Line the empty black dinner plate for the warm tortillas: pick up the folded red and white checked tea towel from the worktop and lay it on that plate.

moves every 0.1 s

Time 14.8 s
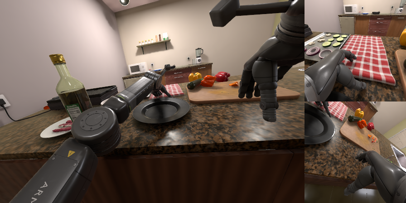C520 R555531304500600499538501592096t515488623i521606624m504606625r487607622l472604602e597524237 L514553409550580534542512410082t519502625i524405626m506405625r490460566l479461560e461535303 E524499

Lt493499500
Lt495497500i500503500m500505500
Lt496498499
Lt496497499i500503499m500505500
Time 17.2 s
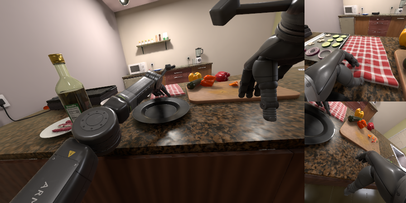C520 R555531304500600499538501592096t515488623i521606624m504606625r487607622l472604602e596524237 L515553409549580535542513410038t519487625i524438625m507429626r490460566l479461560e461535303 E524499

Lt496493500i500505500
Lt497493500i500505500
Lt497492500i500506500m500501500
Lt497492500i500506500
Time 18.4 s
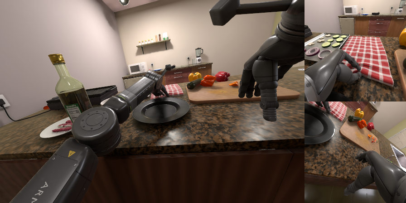C520 R555531304500600499538501592096t515488623i521606624m504606625r487607622l472604602e596524237 L514553409549580535542514410014t516469625i524453624m507429625r490460566l479461560e461535303 E524499

Lt499493499
Lt499493499i499498501
Lt499493500
hold
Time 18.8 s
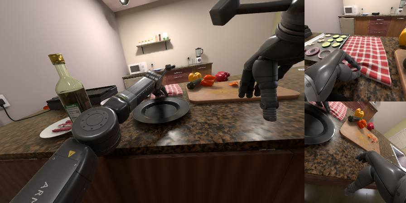C520 R555531304500600499538501592096t515488623i521606624m504606625r487607622l472604602e596524237 L514553409549580535542514410010t516465625i524450626m507429625r490460566l479461560e461535303 E524499

Lt499493499
Lt499491499
Lt499491499m499501500
Lt500488496i499506498m499505499r500500499
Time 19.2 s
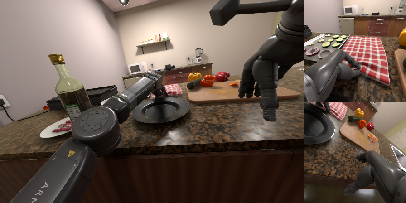C520 R555531304500600499538501592096t515488623i521606624m504606625r487607622l472604602e596524237 L514553409549580535542514410007t515461626i524448626m507428626r490460566l479461560e461535303 E524499

Lt503473488i496514494m499513496r500500497l500500498
Lt505461477i494521490m498521492
Lt507464476i493521489m498521491r500500497l501500497
Lt508471480m499517493r500500497
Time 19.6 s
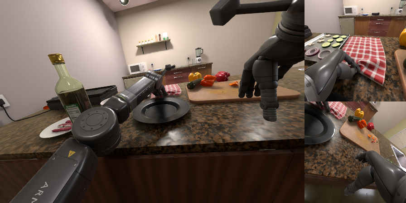C520 R555531304500600499538501592096t515488623i521606624m504606625r487607622l472604602e596524237 L514553409549580536542514410000t512447620i522457623m506433624r490460563l479461557e461535303 E524499

Li495515492m499518493r500500497l501499498
Lt508473482r500500497l500500498
Lt508472482r500500497l500500498
Ll500500498
Lr500499497l500499498
Lt508472481l500499498
Lm499519492l500499498
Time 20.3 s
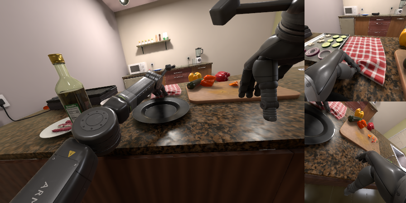C520 R555531304500600499538501592096t515488623i521606624m504606625r487607622l472604602e596524237 L514553409549580536542514410000t512447620i522457623m506433624r490459557l478459552e461535303 E524499

Lr500499499
Ll500499499
L499502496r500499499
L499498495r499499499
L499492493r499499499
L499485490500500501500
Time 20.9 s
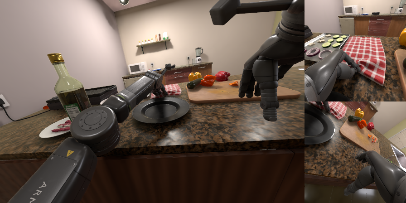C521 R555531303500600499538501592096t515488623i521606624m504606625r487607622l472604602e596524237 L514552408549580535542514410000t512447620i522457623m505433624r490458556l478458551e460534302 E524499

L498475488502502503500t508474484i495513493m500517494
L498468487505504506500t506481490i496510495m500513496r500499499l500500499e495482494
L498463486507506508500t505488494i498506497m500509497l500499499
L499463486507507510500t505490496i498505498m500508498
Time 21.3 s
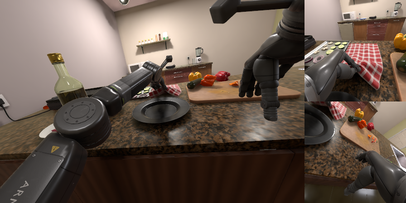C521 R555531303500600499538501592096t515488623i521606624m504606625r487607622l472604602e596523237 L514540404544581538536522409000t512448621i523457623m505434625r490457555l478458550e456526300 E524499

L499469489506506509500l501500500
L500478492505504506500m500507497
L500488494503502503500m500507497
hold
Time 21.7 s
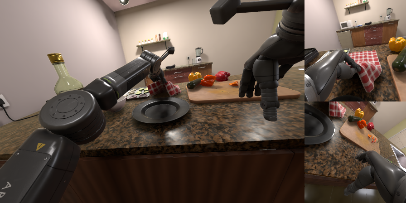C521 R555531303500600499538501592096t515488623i521606624m504606625r487607622l472604602e596524237 L514530401539583541528531409000t513448621i523456624m506434625r490457555l478458550e455522298 E524499

L499498498r500500501
hold
hold
L500500498
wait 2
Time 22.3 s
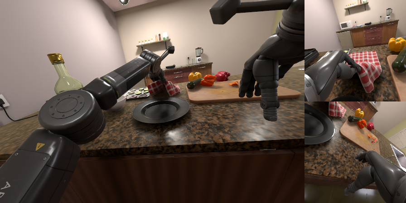C521 R555531303500600499538501592096t515488623i521606624m504606625r487607622l472604602e596524237 L514530401539583541528531409000t513448621i523456624m506434625r490457556l478458550e455522298 E524499

L499501497
hold
hold
hold
hold
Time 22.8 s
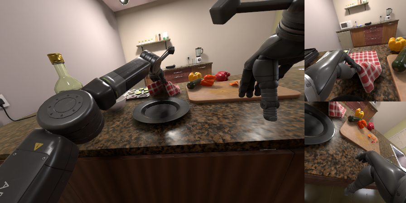C521 R555531303500600499538501592096t515488623i521606624m504606625r487607622l472604602e596524237 L514531401539583541528531409000t513448621i523456624m506434625r490457556l478458550e454522298 E524499

L499498498501501500500
L499492498502501500500
L498484497504502499500
L497470494508504497500
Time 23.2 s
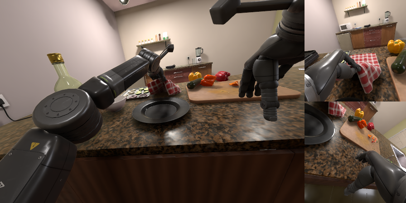C521 R555531303500600499538501592096t515488623i521606624m504606625r487607622l472604602e596524237 L513527401541581543526535410000t513448621i523456624m506434625r490457556l478458550e453521298 E524499

L494458493512505496500e483486494
L493449492515506495500
L494445491516507494500
L494445492516507494500t505487494i497507496m500509496
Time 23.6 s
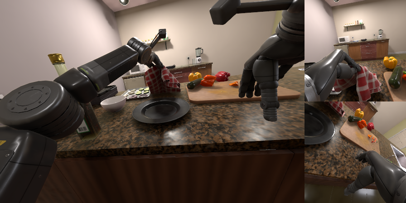C520 R555531303500600499538501592096t515488623i521606624m504606625r487607622l472604602e597524237 L511506399551567554521551417000t513448621i523456624m506434625r490457556l478458550e445515295 E524499

L494444493516507494500t505483491i496509495m500511495
L493445492516506494500t506480489i495511495m500513495e495493496
L493446491515506494500t506477486i495511494m500515493e499493495
L494451489511505496500t507474483i494513493m500517492e505494496
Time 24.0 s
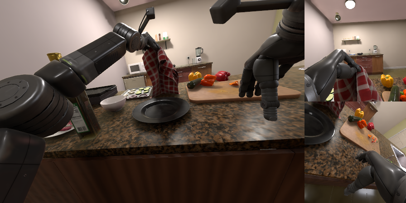C521 R555531303500600499538501592096t515488623i521606624m504606625r487607622l472604602e596523237 L509483396560551562519566427000t513447620i523457623m506434625r490457556l478458550e441511293 E524499

L495456488508503498500t507470480i493515491m500519491
L496462487506502499500
L496469486
L496488486501500500500
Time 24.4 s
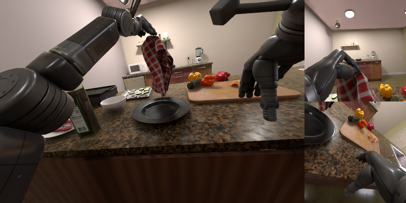C521 R555531303500600499538501592096t515488623i521606624m504606625r487607622l472604602e596524237 L507469392562546563518571431000t513447620i522458622m506434625r490457556l478458550e444509291 E524499

L496509486499499500500
L495530487496498501500m499519491
L495537485494498501500e466510504
L496540478493499501500e465517508
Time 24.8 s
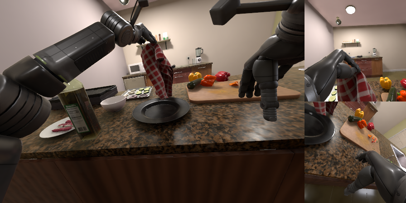C520 R555531303500600499538501592096t515488623i521606624m504606625r487607622l472604602e597524237 L506481386560550562519567428000t513447620i522459622m506434625r490457556l478458550e431508290 E524499

L497540470493499501500e466522509
L497538462492498502500e470524509
L496537458491498503500e474521506
L496534456491499504500e477514501
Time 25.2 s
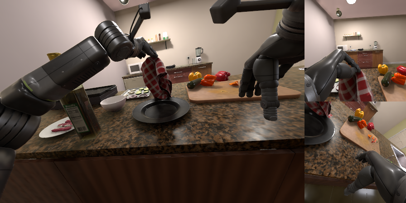C521 R555531303500600499538501592096t515488623i521606624m504606625r487607622l472604602e596524237 L504497371557558558520559422000t513447620i522459622m505434625r490457556l478458550e417517292 E524499

L497535457491499504500e482514502
L498536457491499504500e485512501
L498536459491500504500
L498534458491500504500
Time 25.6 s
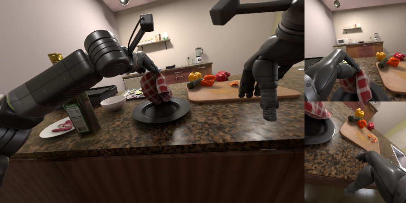C521 R555531304500600499538501592096t515488623i521606624m504606625r487607622l472604602e597524237 L502512354554566552519551416000t513447620i522459622m505434625r490457556l478458550e409522292 E524499

L497533459491500505500
L498532460492501505500
L498533460493501505500e495510503
L498531463493501504500
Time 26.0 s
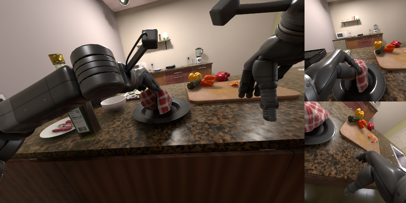C520 R555531304500600499538501592096t515488623i521606624m504606625r487607622l472604602e597524237 L501526338550574545516543411000t513447620i522459622m505434625r490457556l478458550e405525292 E524499

L498530468494500503500
L498528474495500503500
L499527479495500502500
L499525484496501501500t507473483i495511494m500517492
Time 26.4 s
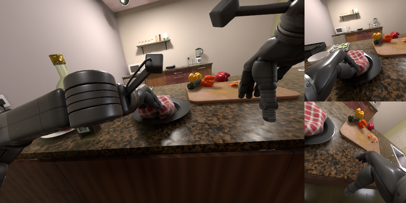C520 R555532304500600499538501592096t515488623i521606624m504606625r487607622l472604602e597524237 L500540327548579539514537408000t513447620i522458622m506434625r490457556l478458550e404529293 E524499

L499523487497501500500t506480489i497508496m500514495r500499499e497505500
L499519490497500500500t505487494i498505498m500510497r500499498l500500499
L500514492t504490496i498505498m500508497r500500499
L500508495i498506497l500500501
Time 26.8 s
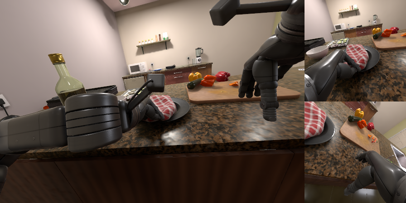C520 R555531304500600499538501592096t515488623i521606624m504606625r487607622l472604602e597524237 L500546324548579537515535407000t513448621i523456623m506434625r490456555l478458550e403529292 E524499

Ll500500501
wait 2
Lr500500501
hold
L501498499
hold
L501498499
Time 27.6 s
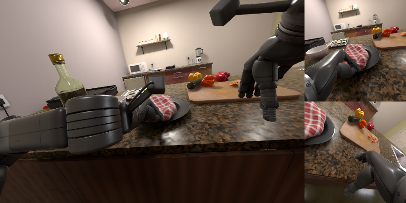C520 R555531304500600499538501592096t515488623i521606624m504606625r487607622l472604602e597524237 L500546324548580537514535407000t513447621i523457623m506433625r490457556l478458551e403529293 E524499

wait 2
L500498499t504496498i499500500m500505498l501501501
L500497499t502523506i504479506m501487502r500500503
Lt500549506i505452505m501469502r500504506l501503505
L500496498t502556503i503444500m501466501r500502505l501502508
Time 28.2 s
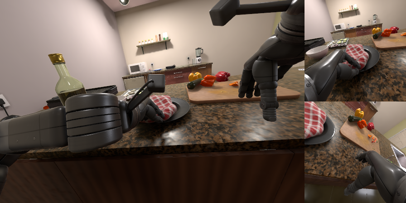C520 R555531304500600499538501592096t515488623i521606624m504606625r487607622l472604602e597524237 L500545325548580537514535407025t514467627i527435629m506420627r490458559l478459553e403529293 E524499

L500492497t502545496i497461496m500473498
L500485496i496479495r500500502
L500476494499500501500r500500502
L500467492499501503500t500504499m500499499r500500502
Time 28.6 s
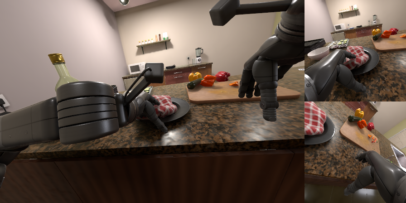C520 R555531304500600499538501592096t515488623i521606624m504606625r487607622l472604602e597524237 L500540323548580537514534407096t515511623i524398625m506393626r490459563l479461559e404527292 E524499

L500459489498503506500r500500502
L500454488496504510500i500496499r500500502e517481498
L501452487494505514500i500495498e523476497
L502452487494506516500i500497499e526471493
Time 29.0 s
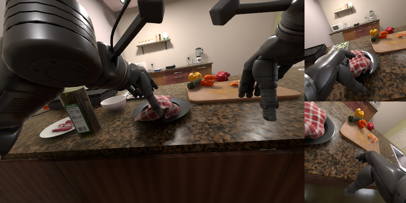C520 R555531304500600499538501592096t515488623i521606624m504606625r487607622l472604602e597524237 L499523319538588530505530405096t515513623i524394624m506394625r490459565l479461559e410519290 E524499

L501453487494506516500i500499500
L501458487495505514500i500501500
L501469490496504510500
L500479494498502507500i500501500
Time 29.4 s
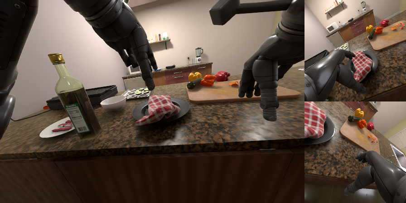C520 R555531304500600499538501592096t515488623i521606624m504606625r487607622l472604602e596524237 L499506314522595520493522403096t515513623i524394624m506394625r490459565l479461559e419507286 E524499

L499490497499501504500
hold
L500499499
hold
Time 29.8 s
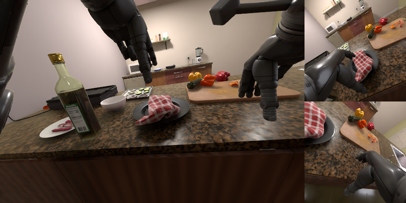C520 R555531304500600499538501592096t515488623i521606624m504606625r487607622l472604602e596524237 L499504313519596519491521403096t515513623i524394624m506394625r490459565l479461559e421506285 E524499

hold
hold
hold
hold
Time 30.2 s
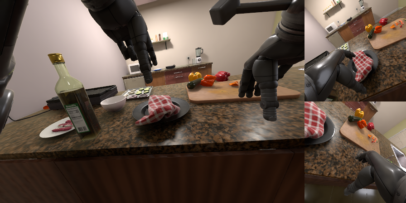C520 R555531304500600499538501592096t515488623i521606624m504606625r487607622l472604602e596524237 L499504313519596519491521403096t515513623i524394624m506394625r490459565l479461559e421506285 E524499

hold
hold
hold
hold
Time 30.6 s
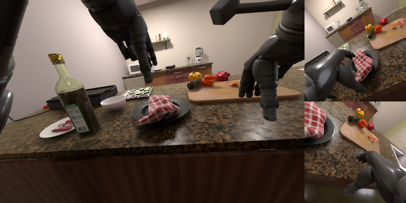C520 R555531304500600499538501592096t515488623i521606624m504606625r487607622l472604602e596524237 L499504313519596519491521403096t515513623i524394624m506394625r490459565l479461559e421506285 E524499

done
